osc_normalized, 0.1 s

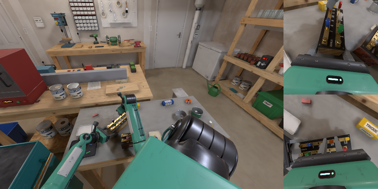R 575 -474 98, 50 -3 -87, -5 -100 1, 25. L 561 -346 27, -4 -86 -50, -100 5 -1, 75. Camera 105 -74 726, 45 -66 -60, -82 -57 0

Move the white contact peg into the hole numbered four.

[-0.038, 0.051, 0.037, 0.003, 0.010, 0.000, 0.54, 0.000, 0.000, 0.000, 0.000, 0.000, 0.000, 0.00]
